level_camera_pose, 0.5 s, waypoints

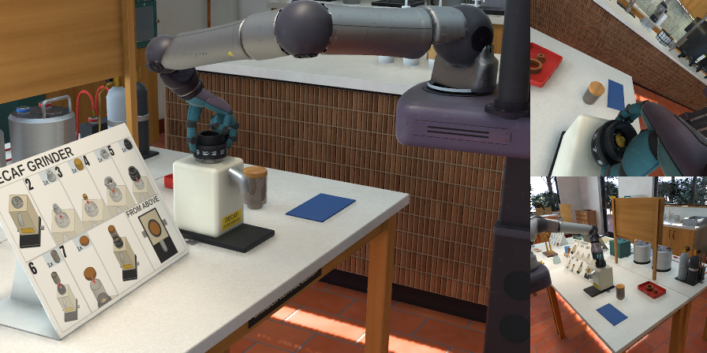R -116 470 1727, -1 100 1, 81 0 59, 67, tips 14 6 124, 24 88 126, 6 88 125, -10 42 56, -22 42 51. Base. Camera 675, 0 30 95, 100 -1 0
R471617682499600501581500559067t500500500i500500500m500500500r500500500l500500500 B500500500

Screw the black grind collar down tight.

R471618682500600501583500444053t504523498i499490500m500489499l501499500
